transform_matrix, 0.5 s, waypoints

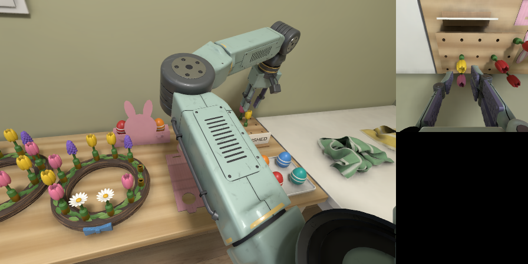R 566 -522 125, 22 -14 -97, 56 83 0, 36. Camera 311 132 455, 49 -66 -58, -77 -64 8
matrix: -0.799 0.560 0.219 0.566 0.541 0.829 -0.144 -0.522 -0.262 0.003 -0.965 0.125; gripper: 0.036

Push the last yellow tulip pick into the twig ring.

matrix: -0.800 0.560 0.218 0.566 0.541 0.829 -0.144 -0.522 -0.261 0.003 -0.965 0.080
